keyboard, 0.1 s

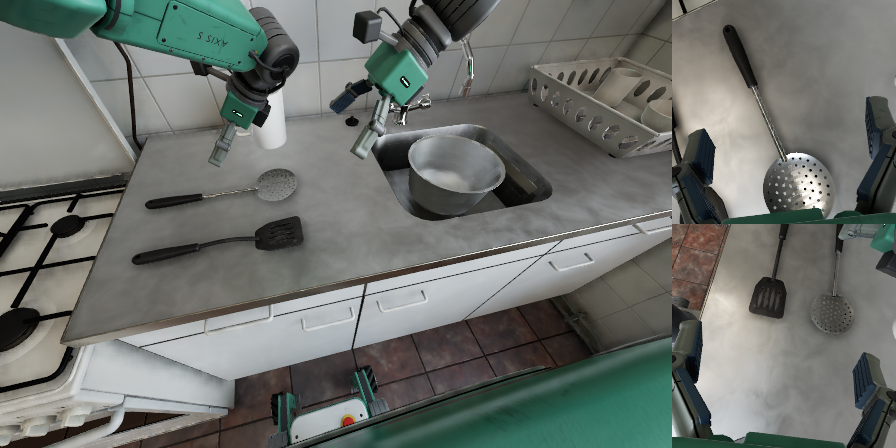R 12 221 369, -65 74 -16, -24 0 97, 116. L -236 303 462, -61 79 6, 2 -6 100, 116. Base. Head -15 51. Camera 428, 0 78 62, 100 0 0

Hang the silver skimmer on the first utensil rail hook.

L> a5 s6 k1 q3 j1
